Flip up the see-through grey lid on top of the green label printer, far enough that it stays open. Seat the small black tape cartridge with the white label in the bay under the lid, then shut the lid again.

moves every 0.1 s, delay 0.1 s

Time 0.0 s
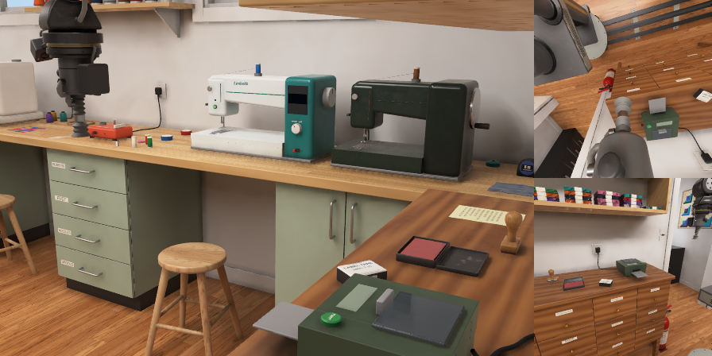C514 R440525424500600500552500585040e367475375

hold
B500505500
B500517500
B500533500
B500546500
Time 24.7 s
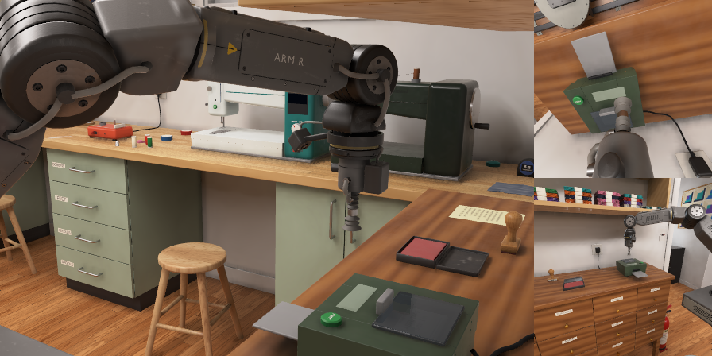C514 R526555420500600500551500586040e451499377

hold
hold
hold
hold
hold
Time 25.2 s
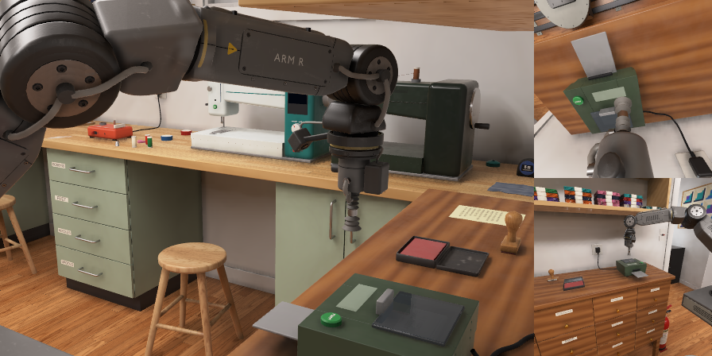C514 R526555420500600500551500586040e451499377

done
